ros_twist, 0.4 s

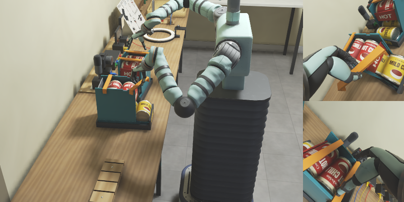R 528 -205 271, 0 0 -100, 100 0 0, 81, tips 13 -10 103, 18 89 104, 3 90 105. L 440 206 275, 3 0 -100, -94 35 -2, 16, tips 12 -23 104, 17 -51 105, 3 -52 105. Base. Camera 130 1790 1177, 13 -84 -53, -99 -15 -1

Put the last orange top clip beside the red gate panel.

right_twist: {linear: {x: 0.000, y: -0.001, z: 0.000}, angular: {x: 0.00, y: 0.00, z: 0.00}}
right_gripper: {position: 0.081}
right_thumb: {thumb_x: 0.000, thumb_y: 0.000, thumb_z: 0.000}
right_index: {index_x: 0.000, index_y: 0.000, index_z: 0.000}
right_middle: {middle_x: 0.000, middle_y: 0.000, middle_z: 0.000}
left_twist: {linear: {x: 0.153, y: -0.115, z: 0.034}, angular: {x: -0.02, y: -0.02, z: 0.66}}
left_gripper: {position: 0.001}
left_thumb: {thumb_x: 0.004, thumb_y: 0.001, thumb_z: -0.001}
left_index: {index_x: 0.000, index_y: 0.000, index_z: 0.000}
left_middle: {middle_x: 0.000, middle_y: 0.000, middle_z: 0.000}
cmd_vel: {linear: {x: 0.000, y: 0.000}, angular: {z: 0.000}}
